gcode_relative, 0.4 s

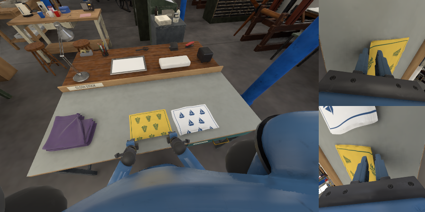R 368 -154 847, 64 0 -77, -77 0 -64, 20. L 369 131 848, 64 0 -77, 77 0 64, 21. Base. Head -11 55. Camera 101 -14 1651, 56 -11 -82, -20 -98 0

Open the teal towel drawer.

T1 G91 G1 X-14.6 Y0.2 Z2.9 A0.0 B2.3 C0.0 S19.6
T2 G91 G1 X-14.5 Y0.7 Z3.1 A0.3 B2.8 C0.0 S21.0
